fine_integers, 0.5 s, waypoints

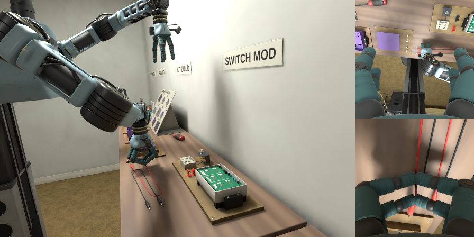R 372 -77 18, -1 0 -100, -99 -14 1, 0, tips 19 -3 109, 19 6 109, -19 5 109, -19 -5 109. L 519 -4 437, 0 0 -100, 0 -100 0, 112, tips 19 66 131, 19 -66 131, -19 -66 131, -19 66 131. Base. Camera 235 -852 361, 35 91 -21, 92 -37 -7
37187,-7711,1848,23710,-20515,-42,0,1857,-334,10925,1857,618,10928,-1857,518,10929,-1857,-487,10939,51877,-410,43739,-31402,-1,34,11170,1857,6610,13104,1857,-6608,13104,-1857,-6608,13104,-1857,6614,13101,0,0,0

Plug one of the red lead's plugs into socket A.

36701,-8377,2648,17584,-25594,265,0,1857,1013,9612,1857,-1382,9026,-1857,-1404,8913,-1857,1432,8914,51920,-439,43659,-31398,-3,34,11170,1857,6610,13104,1857,-6608,13104,-1857,-6608,13104,-1857,6614,13101,5,2,1
